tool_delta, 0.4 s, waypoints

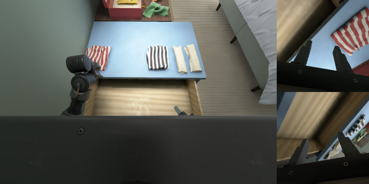R 240 636 159, -9 67 74, -74 -54 40, 67. L -240 576 386, 4 91 41, -51 -34 79, 50. Base. Head 0 66. Camera 1488, 0 91 41, 100 0 0

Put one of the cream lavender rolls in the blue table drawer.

R442512524509496476503 L500500500 B500500500
